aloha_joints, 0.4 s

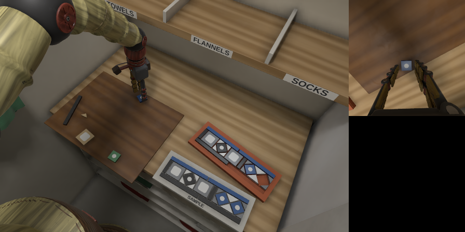R joints -13 39 30 69 0 42 43, 692 149 51, 0 0 -100, 50 86 -1, 49. Torso joints 263. Base. Camera 193 -290 845, 49 27 -83, 52 -85 3
[-0.221, 0.677, 0.522, 1.202, -0.004, 0.738, 0.750, 0.37, 0.263, 0.000, 0.000, 0.000]

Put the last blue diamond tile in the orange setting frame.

[-0.218, 0.677, 0.525, 1.204, 0.000, 0.731, 0.744, 0.37, 0.263, 0.000, 0.000, 0.000]
